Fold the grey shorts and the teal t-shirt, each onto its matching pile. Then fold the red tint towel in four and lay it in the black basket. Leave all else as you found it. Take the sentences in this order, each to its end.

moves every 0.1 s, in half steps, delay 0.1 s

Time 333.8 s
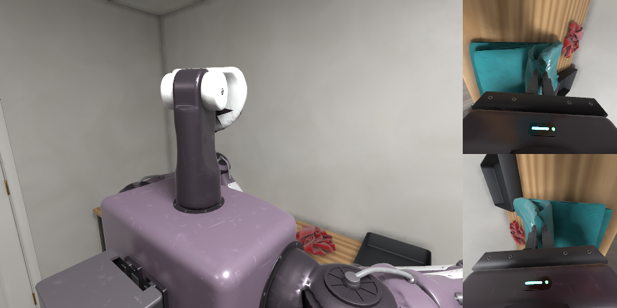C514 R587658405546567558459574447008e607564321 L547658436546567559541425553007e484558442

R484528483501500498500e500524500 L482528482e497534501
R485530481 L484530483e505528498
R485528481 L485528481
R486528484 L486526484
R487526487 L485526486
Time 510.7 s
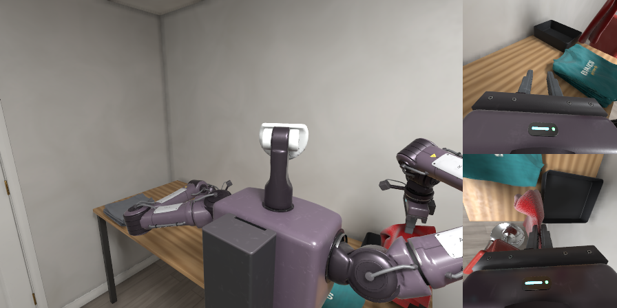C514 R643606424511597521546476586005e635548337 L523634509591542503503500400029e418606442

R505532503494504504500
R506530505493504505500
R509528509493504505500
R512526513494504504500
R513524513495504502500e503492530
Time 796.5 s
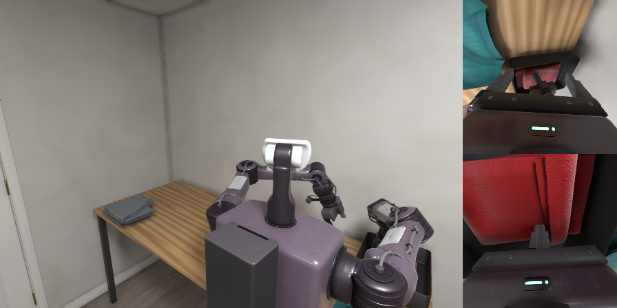C514 R662684474500600499437500422000e630592408 L620642491545589510558463572108e516581499

R488502487
R489500486
R489500486 L498498499
R488498487
R487498485
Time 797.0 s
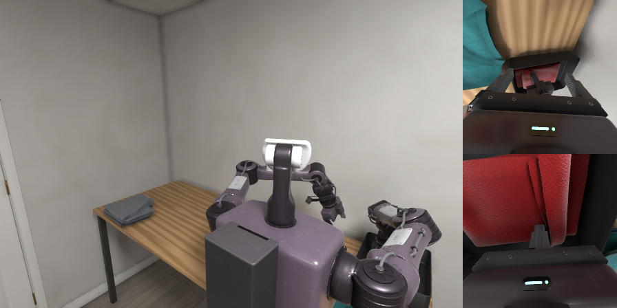C514 R660685471500600499437500422000e633591405 L620642491545589510558462572108e516581499

R487498485
R489498486
R489498486
R492498485
R493496483
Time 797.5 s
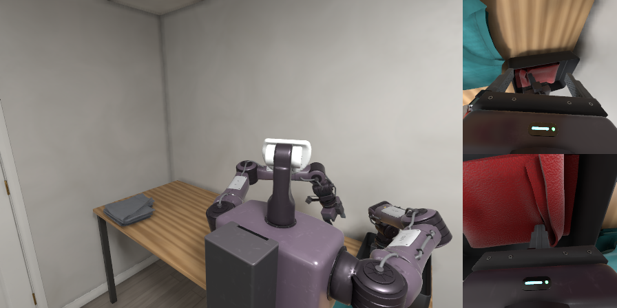C514 R657685468500600499437500422000e636590400 L620642491545589510558462572108e516581499

R493496483
R495496484
R495496484
R496496487
R496498489
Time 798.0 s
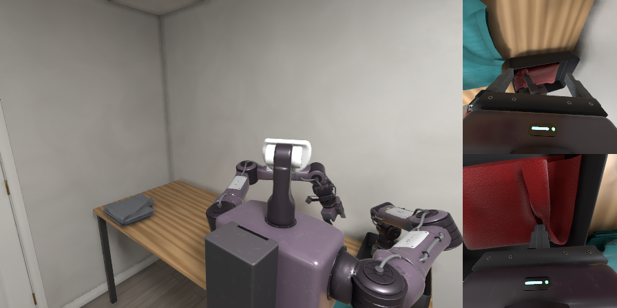C514 R656684464500600499437500422000e639588396 L620642491545589510558462572108e516581499

hold
hold
hold
hold
hold
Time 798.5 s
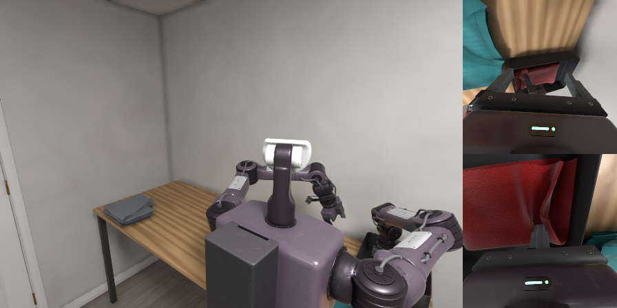C514 R656684463500600499437499422000e639588395 L620643491545589510558462572108e516581499

R498498499
hold
hold
R498494499
R501490498
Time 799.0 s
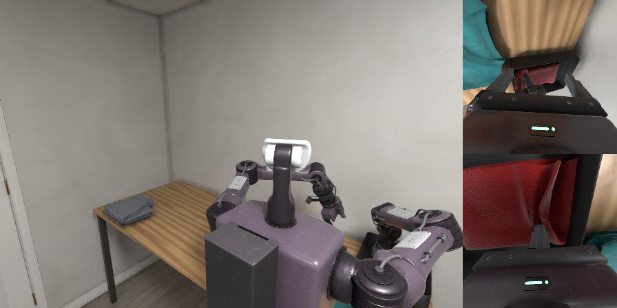C514 R656684463500600499437499422000e639588395 L620642491545589510558462572108e516581499

R501484498
R501480498503502499500
R501482498
R501486494500500500500
R501490489
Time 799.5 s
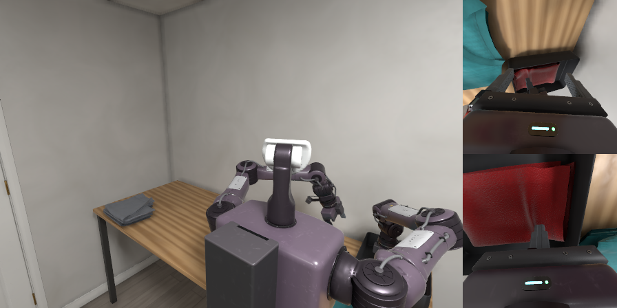C514 R657680463500600500437501423000e640586394 L620642491545589510558462572108e516581499

R498492486
R497492483
R496494482
R497496483
R497498483
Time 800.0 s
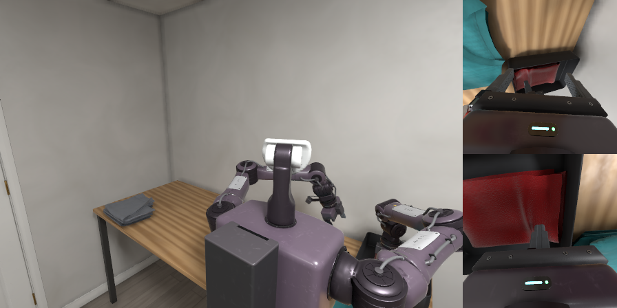C514 R657678460500600500437500422000e641585390 L620642491545589510558462572108e516581499

R497500483
R498500481
R497498483
R499498484
R498498486
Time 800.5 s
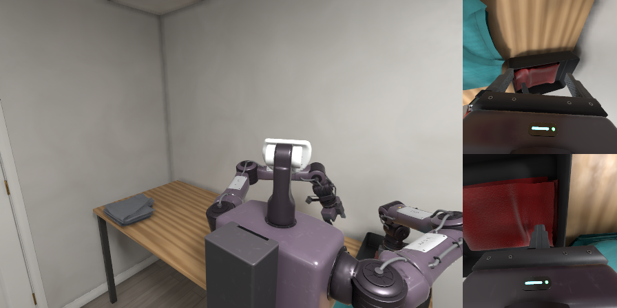C514 R657678455500600500437500422000e644584386 L620642491545589510558462572108e516581499

R498498490
R498498495
hold
hold
R503490504501500498500
R508482511504500497500
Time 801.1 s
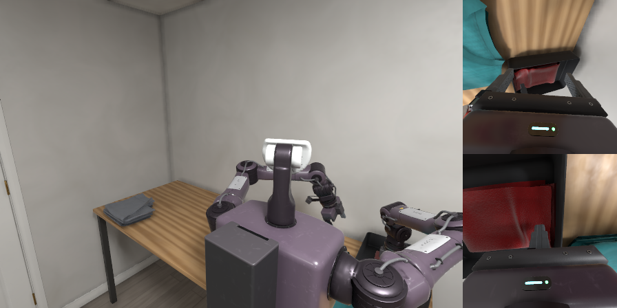C514 R657678453500600500437500422000e644584384 L620642491545589510558462572108e516581499

R513476520506500496500
R520478528507500495500
R528486538509500491500
R533498546513498488500
R538506553514500489500
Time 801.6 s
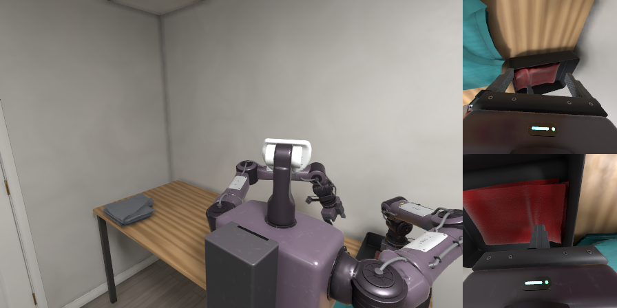C514 R662674460505600506437508423000e643583386 L620642491545589510558462572108e516581499

R543506557514500489500
R543508557513500487500
R538510553513500487500e481518538
R530514544513500488500
R521514533512500490500
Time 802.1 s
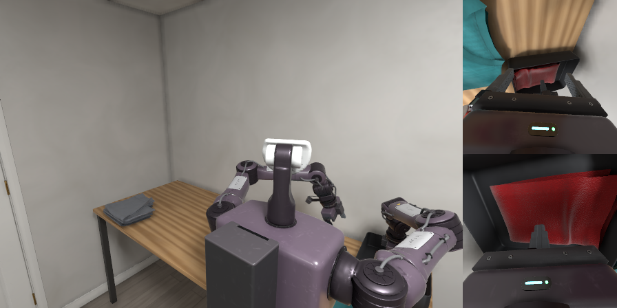C514 R674677476515597519439524424000e639587395 L621643491545589510558462572108e516581499

R517522524510500494500
R515528519507500495500
R509528513507500495500
R504526509507500495500
R501520503
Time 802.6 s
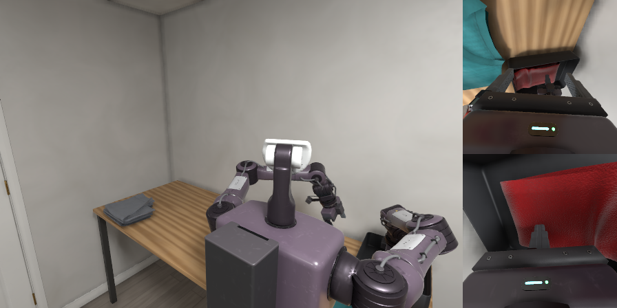C514 R679683483521594526441533427000e638593398 L620642491545589510558462572108e516581499

R500516500
R498514499
R497514496
R499510497
R498508499
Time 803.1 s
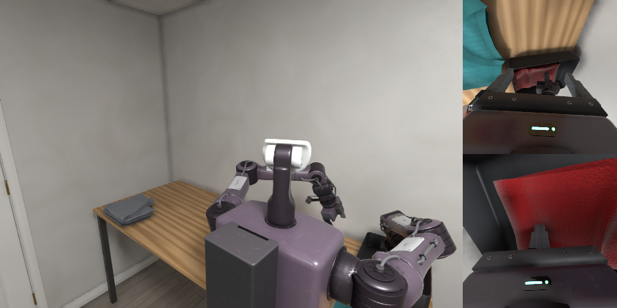C514 R680688485522593528441536427000e638597399 L620642491545589510558462572108e516581499

R500506500
R503506504
R505506507
R507506508501500498500
R507506508
